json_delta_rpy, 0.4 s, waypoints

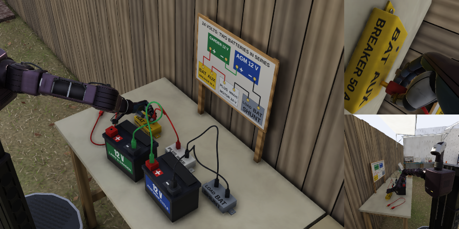R 423 -504 867, 6 -89 -45, 98 14 -14, 12, tips 11 25 104, 20 50 105, 6 49 105, -9 36 47, -18 35 43. Base. Camera -838 -1191 2115, 69 32 -65, 42 -91 0

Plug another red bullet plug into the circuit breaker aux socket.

{"arm": {"position": {"x": -6.2, "y": -1.1, "z": -11.5}, "rotation": {"roll": 0.2, "pitch": 0.2, "yaw": 0.1}, "grip": 0.00, "thumb": {"thumb_x": 7.7, "thumb_y": 37.0, "thumb_z": -20.0}, "index": {"index_x": -2.6, "index_y": -13.9, "index_z": -5.7}, "middle": {"middle_x": -2.5, "middle_y": -18.7, "middle_z": -11.3}, "ring": {"ring_x": -0.2, "ring_y": 0.2, "ring_z": -0.4}, "little": {"little_x": 0.3, "little_y": 0.0, "little_z": 0.1}}}
